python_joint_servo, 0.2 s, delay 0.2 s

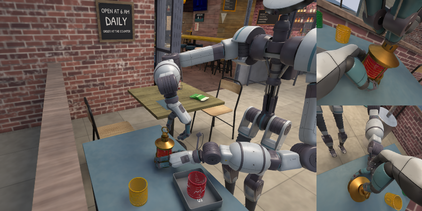R joints 82 35 -81 93 93 -80 -63, 637 -76 196, 15 -26 -95, -45 84 -30, 48, tips 22 23 153, 34 91 155, 9 91 154. L joints 26 18 -40 91 33 -29 59, 671 -102 28, 9 -83 -55, -100 -10 -1, 87, tips 25 -6 154, 34 -112 155, 11 -115 155. Torso joints 560. Camera 1137 555 694, -49 -77 -41, -85 53 2
right.servo_j([1.423, 0.609, -1.417, 1.621, 1.618, -1.395, -1.096])
right.gripper.move(0.048)
right.move_thumb(0.022, 0.023, 0.153)
right.move_index(0.034, 0.091, 0.155)
right.move_middle(0.009, 0.091, 0.154)
left.servo_j([0.462, 0.321, -0.696, 1.580, 0.583, -0.498, 1.026])
left.gripper.move(0.087)
left.move_thumb(0.025, -0.006, 0.154)
left.move_index(0.034, -0.112, 0.155)
left.move_middle(0.011, -0.115, 0.155)
torso.move(0.560)

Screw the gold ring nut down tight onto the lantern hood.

right.servo_j([1.442, 0.557, -1.422, 1.517, 1.636, -1.408, -1.165])
right.gripper.move(0.045)
right.move_thumb(0.021, 0.026, 0.153)
right.move_index(0.034, 0.092, 0.154)
left.servo_j([0.466, 0.315, -0.698, 1.566, 0.583, -0.507, 1.028])
left.gripper.move(0.072)
left.move_thumb(0.024, -0.043, 0.149)
left.move_index(0.032, -0.094, 0.155)
left.move_middle(0.008, -0.099, 0.153)
